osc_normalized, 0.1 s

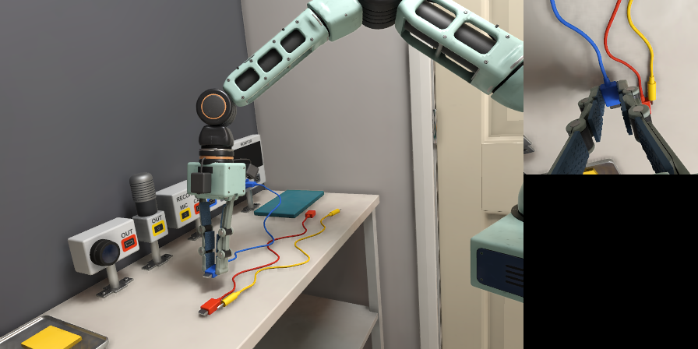R 442 412 51, -8 23 -97, -94 -34 0, 20. Camera -178 712 360, 80 -55 -23, -59 -80 -13

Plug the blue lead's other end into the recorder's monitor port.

[0.022, -0.025, 0.102, 0.001, -0.002, -0.099, 1.00]
